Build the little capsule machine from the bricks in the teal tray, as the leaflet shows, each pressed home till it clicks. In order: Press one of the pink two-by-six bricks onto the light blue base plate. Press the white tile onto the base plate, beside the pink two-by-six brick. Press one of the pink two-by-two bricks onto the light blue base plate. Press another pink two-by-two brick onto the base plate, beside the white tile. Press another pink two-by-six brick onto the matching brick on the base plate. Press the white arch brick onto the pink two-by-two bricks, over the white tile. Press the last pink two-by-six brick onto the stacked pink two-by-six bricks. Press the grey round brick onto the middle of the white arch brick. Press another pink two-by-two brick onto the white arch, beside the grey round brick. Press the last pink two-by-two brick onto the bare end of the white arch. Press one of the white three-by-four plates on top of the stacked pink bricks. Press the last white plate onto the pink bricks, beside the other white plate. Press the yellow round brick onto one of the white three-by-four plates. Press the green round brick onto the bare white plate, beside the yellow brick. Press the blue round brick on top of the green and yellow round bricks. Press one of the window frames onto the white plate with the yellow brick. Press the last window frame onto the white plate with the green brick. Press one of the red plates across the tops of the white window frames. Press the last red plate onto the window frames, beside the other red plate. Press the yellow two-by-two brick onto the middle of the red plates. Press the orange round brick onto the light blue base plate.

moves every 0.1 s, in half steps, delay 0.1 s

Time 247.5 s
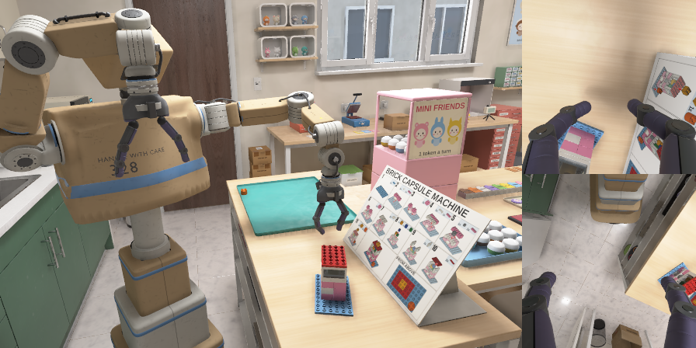C519 R440553429500600500579500561126t500426646i500574647e384490436 L551636503502600491590502544044t500531646i500470647e530546558

L518526622493450495500
L518522622495450494500
L519516623497450493500
L519510620497450493500
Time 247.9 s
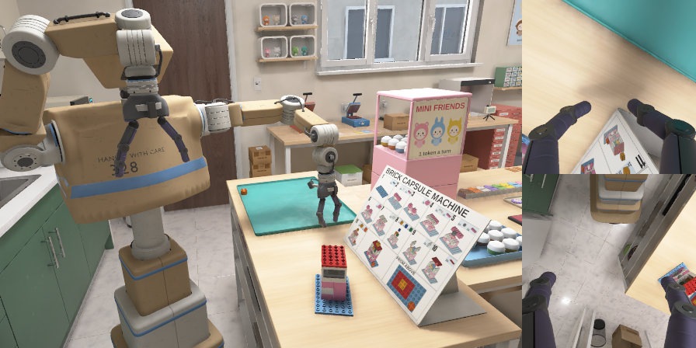C519 R440553429500600500579500561126t500426646i500574647e384490436 L556642530510599489567502574044t500531646i500470647e521550581

L519504620496450492500
L520502621496450492500e445518564
L520500626498448492500
L516498623500450493500
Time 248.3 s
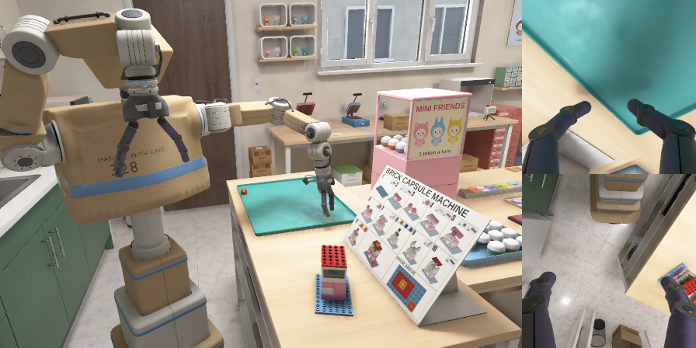C519 R440553429500600500580500561126t500426646i500574647e384490436 L561644557518598491534502594044t500531646i500470647e508554596

L515496622501452491500
L514496624501452491500
L512496623501454491500e467512523
L508498625503456492500
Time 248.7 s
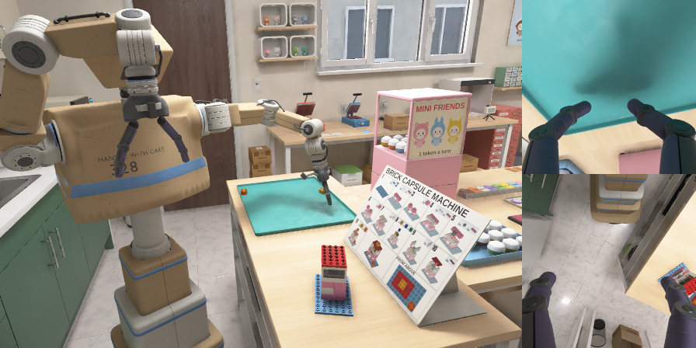C519 R440553429500600500580500561126t500426646i500574647e384490436 L565644585526597500498501600044t500531646i500470647e499556604

L504498624503460492500
L502496623503462492500
L500496612503468495500
L501496593503474495500
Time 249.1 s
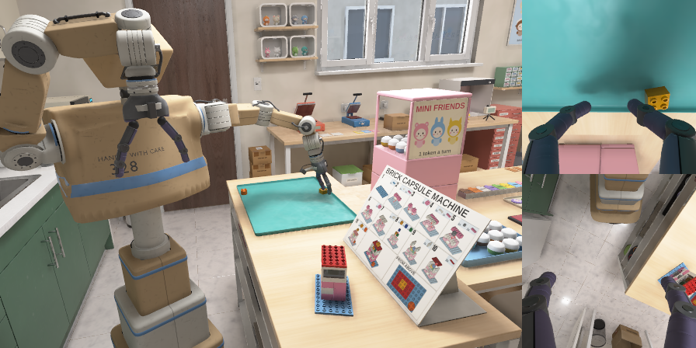C519 R440553429500600500579500561126t500426646i500574647e384490436 L566644613529595509468501595044t500531646i500470647e496556606

L500496563503482495500
L498496538502490497500
L497496518
hold
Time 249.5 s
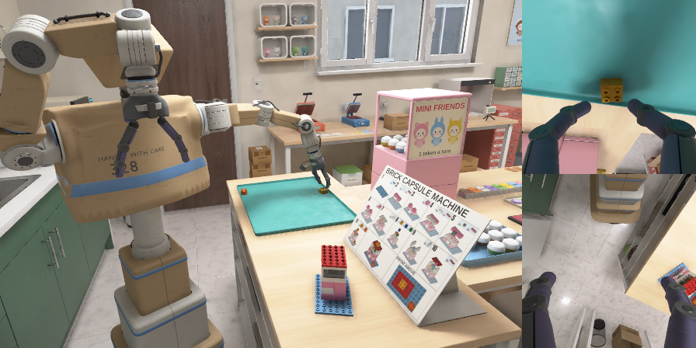C519 R440553429500600500579500561126t500426646i500574647e384490436 L566644625529595513457501590044t500531646i500470647e496556605

L497496501
hold
L496498499
L497510498
L498522496
